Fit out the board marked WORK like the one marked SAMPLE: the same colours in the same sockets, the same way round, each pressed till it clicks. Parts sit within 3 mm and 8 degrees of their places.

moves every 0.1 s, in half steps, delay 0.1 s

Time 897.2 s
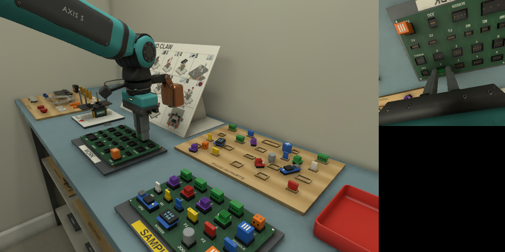C522 R466574406500600500435500576020

hold
R500490498500500500510
hold
hold
hold
hold
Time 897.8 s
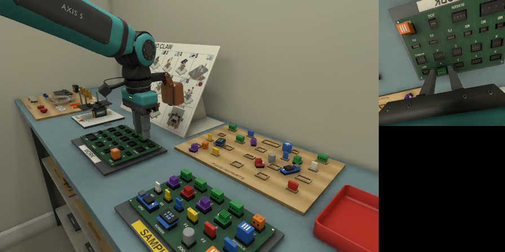C522 R466573406500600500435500576030

hold
R498488499
R498472499
R512458489
R537454475
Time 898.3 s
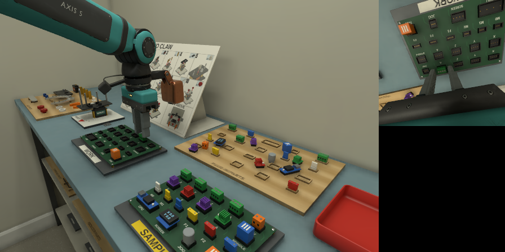C522 R466570406500600500435500576030

R569462459500498500500
R591472450
R604482445500498500500
R611490446
R616496451500498500500
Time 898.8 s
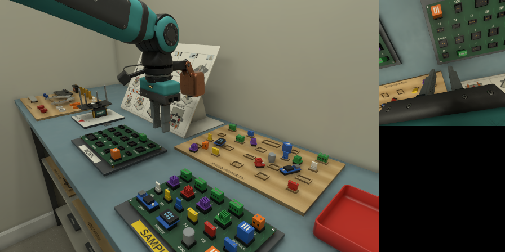C522 R485564396500600500434499575030

R617502456
R616510467500498498500
R609518475500498498500
R593524485
R572526492500498498500
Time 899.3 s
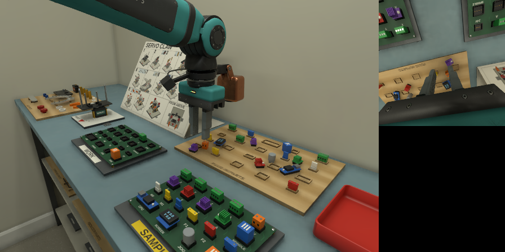C522 R509567389499600501433499574030

R544520496
R522512499
hold
hold
hold
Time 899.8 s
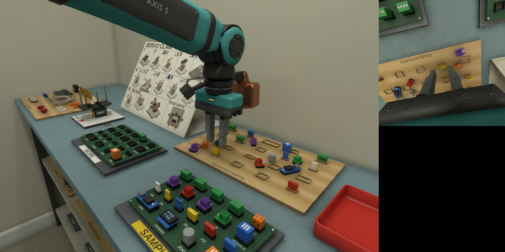C522 R516570389500600500433500574030

hold
hold
R496496501
hold
hold
R498498500
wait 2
R498516499
R498532499
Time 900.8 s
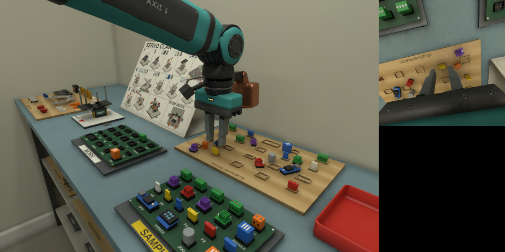C522 R515570389500600500433500574030

R498538499
R498530500500498500500
R498516499
hold
hold
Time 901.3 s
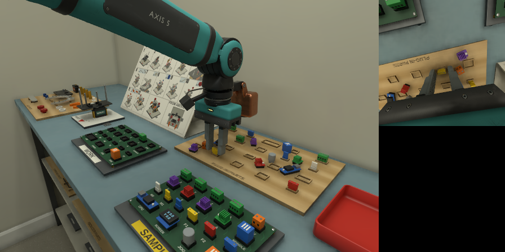C522 R515577389500600500432500573030

hold
R498496500500500500470
hold
hold
hold
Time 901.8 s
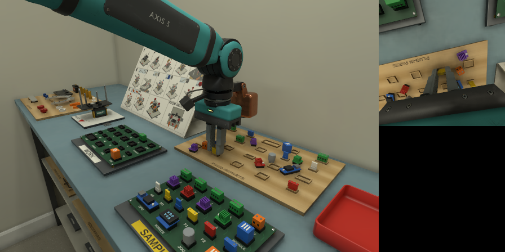C522 R515577389500600500432500573018

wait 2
R500482498
R500454498
R482434502
R452430507500502500500
R419442515
R390456521
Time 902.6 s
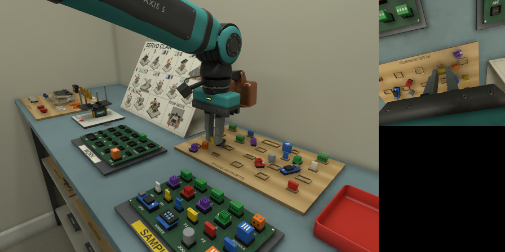C522 R511567390500600500433500574018

R374472523500502500500
R366482525
R366492523
R364496525500502502500
R364500525
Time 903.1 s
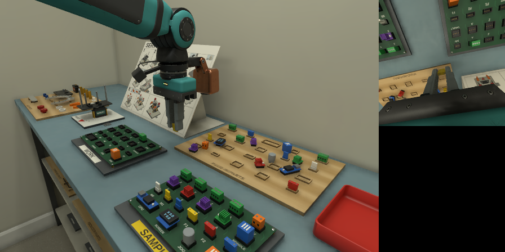C522 R481562396501600500433501575018

R364504525500502502500
R370508522
R378516522500502502500
R395520518
R419524515500502502500
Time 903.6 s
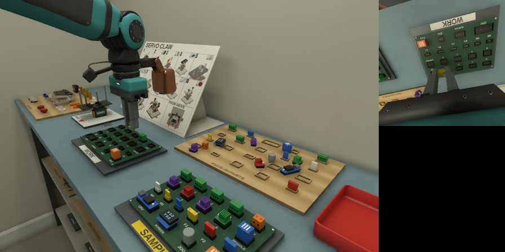C522 R456564400501600500434501575018

R446520508
R472512504
R490504500
hold
hold
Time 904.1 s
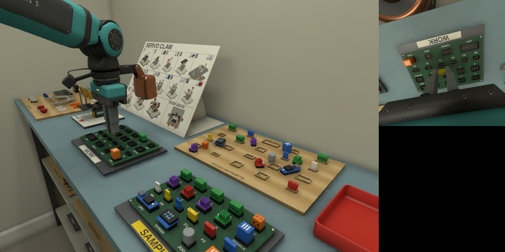C522 R447567402500600500435500576018

hold
hold
hold
R501498498
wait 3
R499512496
R499528496
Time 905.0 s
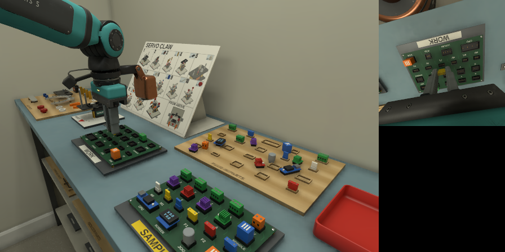C522 R447568402500600500435500576018

R500534498
R500530498
R500524498
R500524498
R500524498
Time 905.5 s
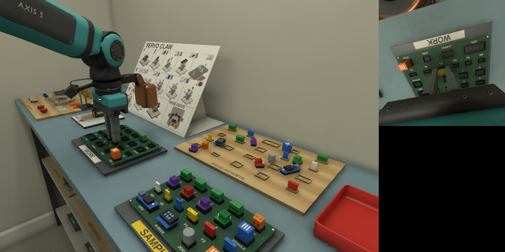C522 R447574402500600500435500576018

R500526498
R500526498
R500524498
R500506498
R500490498
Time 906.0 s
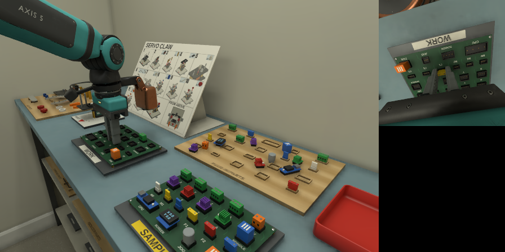C522 R447575402500600500435500576019

R500488498
hold
hold
R500488498500500500510
R500488498500500500508
hold
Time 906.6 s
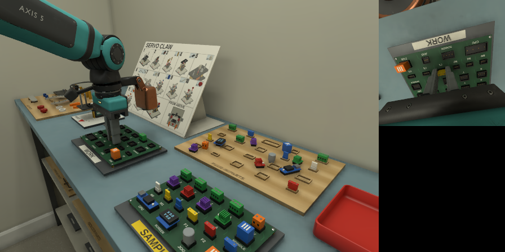C522 R447574402500600500435500576028

hold
hold
R500498498
R500494498
R500480498
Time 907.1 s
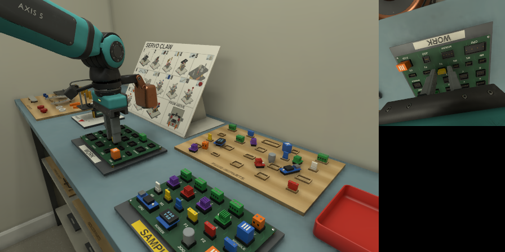C522 R447574402500600500435500576026

R503464497
R531456491
R564456483
R597466477
R617476473
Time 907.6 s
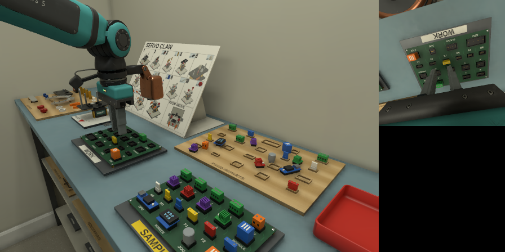C522 R456566400500600500435500576026

R627486471
R630492468
R630494468
R630496468
R631498470
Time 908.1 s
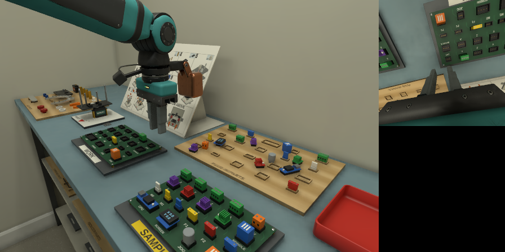C522 R484564394499600500435499576026

R631500470500502498500
R630500468
R630498468
R631498470
R631500470
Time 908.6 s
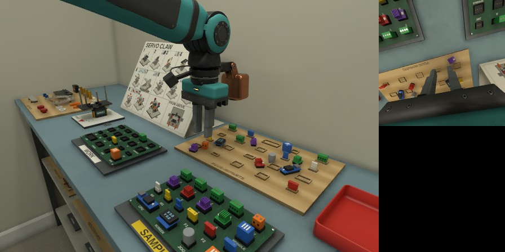C522 R515564387499600500436499576026

R631504470
R629508470
R621514472
R609520475
R586524480
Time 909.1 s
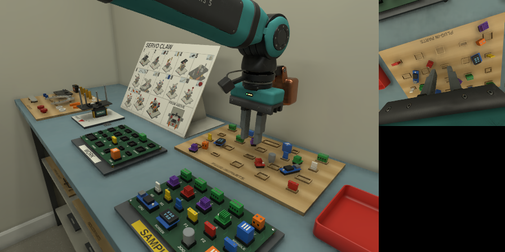C522 R540567381499600500436499577026

R562524486
R533516490
hold
R501498498
hold
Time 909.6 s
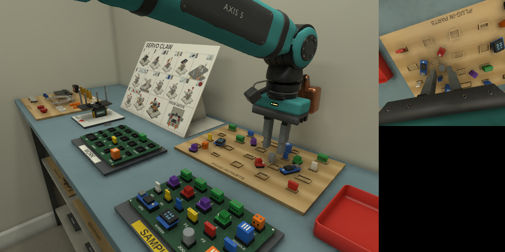C522 R549570379500600500436500576026

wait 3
R496496501
hold
R496496501
hold
hold
R498514500
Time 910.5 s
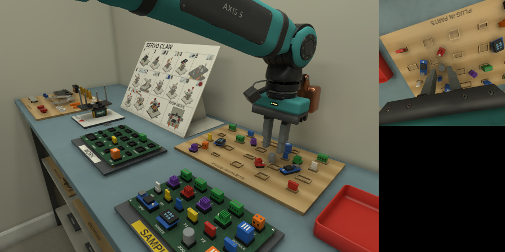C522 R549570379500600500436500576026

R498530500500498498500
R498536500
R496528499500498500500
R496514499
hold
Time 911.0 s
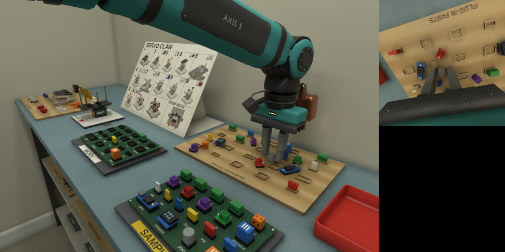C522 R548576379500600500435500576026

hold
hold
R498498500500500500474
hold
hold
hold
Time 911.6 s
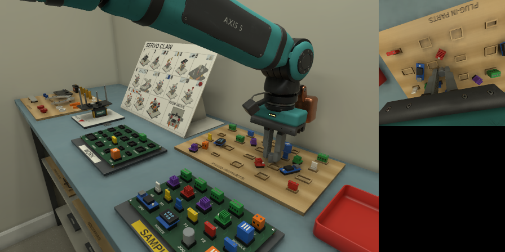C522 R548577380500600500435500576015

hold
R498496499
R498492499
R498468499
R494442499
R468428503500504498500
R436434507500510500500
R402450510500516500500
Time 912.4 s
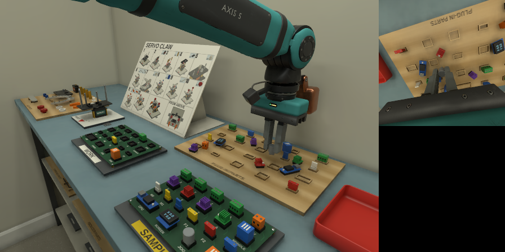C522 R546568380500600500436500577015

R382464513500518500500
R370478514500518500500
R366486515500518500500
R365492513500518502500
R365496513500518502500
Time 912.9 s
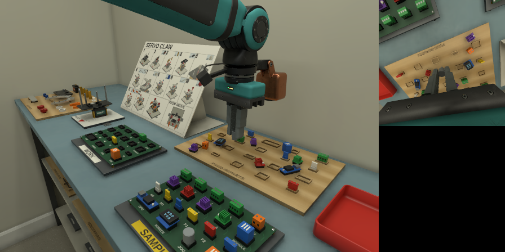C522 R520562383501600500447501585015

R365498513500520502500
R364498515500520500500
R364496515500520500500
R364496515500518500500
R365498513500518502500
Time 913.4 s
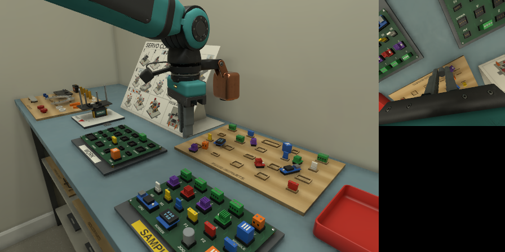C522 R491562386501600500460501592015

R365498513500518502500
R366502515500518502500
R368506514500518502500
R376512512502518501500
R386516512502516501500
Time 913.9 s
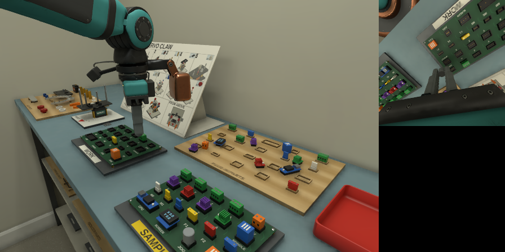C522 R461563389501600499473501596015

R408520509500514502500
R432520508500510502500
R462514505
hold
hold
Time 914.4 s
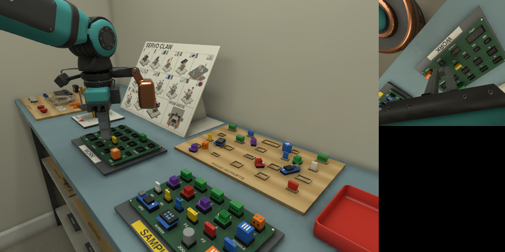C522 R445567391500600500481500598015

hold
R500498498
hold
hold
R501500498
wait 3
R498512499
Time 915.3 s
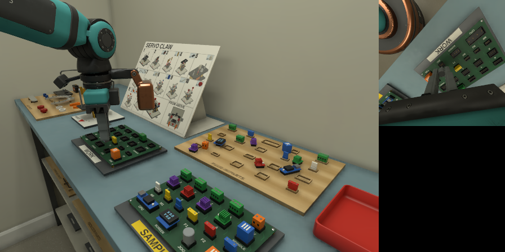C522 R445567391500600500481500598015

R498526499
R500534498
R500530498500502500500
R500526498
R499524496
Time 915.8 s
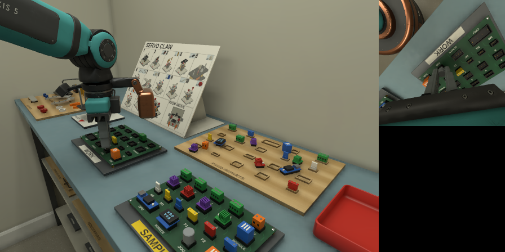C522 R445573391500600500482500598015

R500522498
R500522498
hold
R500520498
R500506498
R500494498
R500490498
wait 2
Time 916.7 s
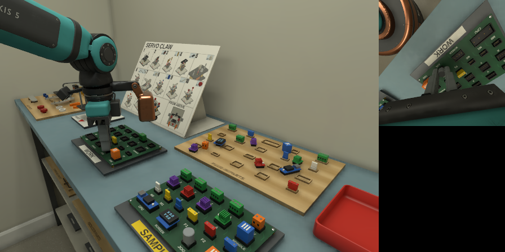C522 R445574391500600500482500598015

hold
R500490498500500500510
R500490498500500500507
hold
hold
hold
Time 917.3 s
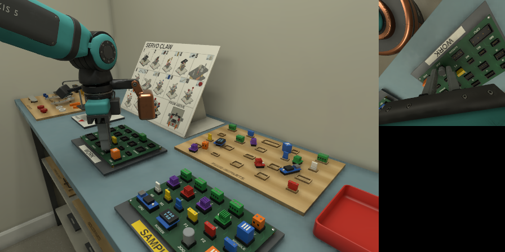C522 R445573391500600500482500598022

hold
R500490498
R498474499
R515462501500506500500
R546458506500516500500
R583464514500528500500
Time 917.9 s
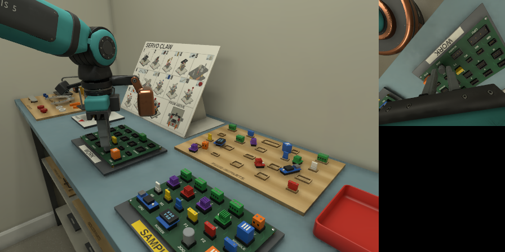C522 R446569391500600500484500599022

R609472520500536500500
R622482523500538500500
R629488524500540498500
R630494521500540498500
R630496521500540498500
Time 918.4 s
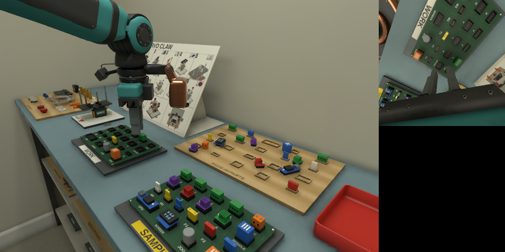C522 R471564396499600500511500599022

R630498521500540498500
R629498524500540498500
R629500524500542498500
R629500524500540500500
R631502523500540500500
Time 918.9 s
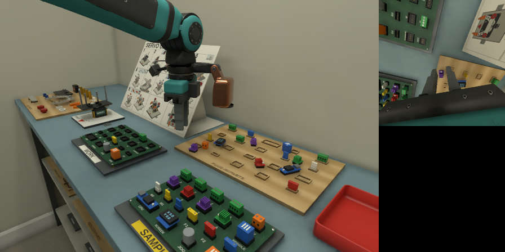C522 R499564401500600500541500591022

R630504521500540498500
R624510521500540498500
R616516520500538498500
R597522519500532498500
R575526513500524498500
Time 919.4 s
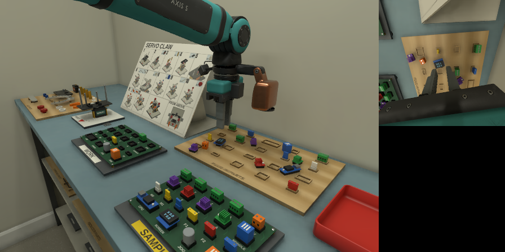C522 R527567406499600500566501575022

R547520508501516498500
R521510503
R506502501
hold
R498498499500500500500
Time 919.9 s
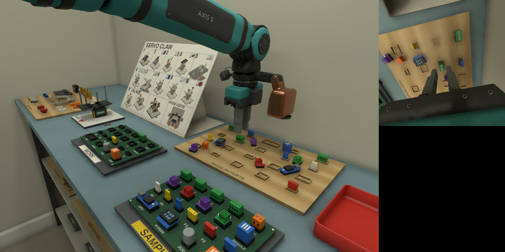C522 R535570407500600500573500569022

hold
R498506499
R498524500500502500500
R498536500
R498534500
R498522499
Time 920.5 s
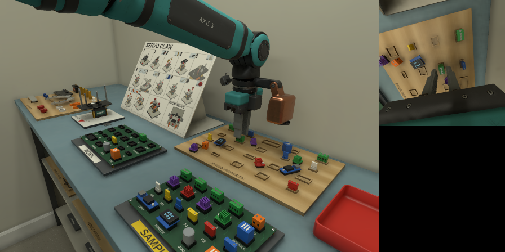C522 R535576408500600500573500568022

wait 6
R498496500
hold
hold
R498498500500500500478
hold
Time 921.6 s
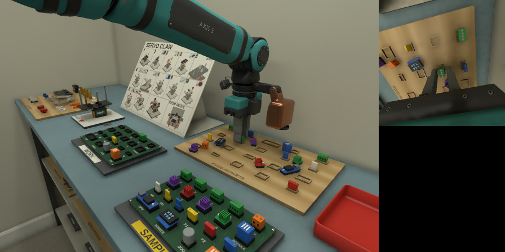C522 R535577408500600500573500568022

hold
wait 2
R498496499
R498480499
R498454499
R482434500
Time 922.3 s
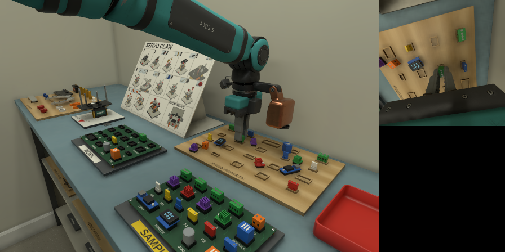C522 R535574408500600500573500568012

R456430504500502500500
R422442508
R396456510
R379472510
R373480511500502500500
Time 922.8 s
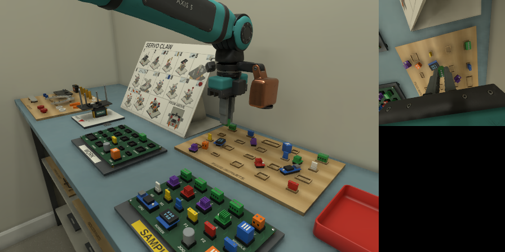C522 R519563409500600500574500567012

R371488511
R369494512
R369498510
R369498510500502502500
R371500509
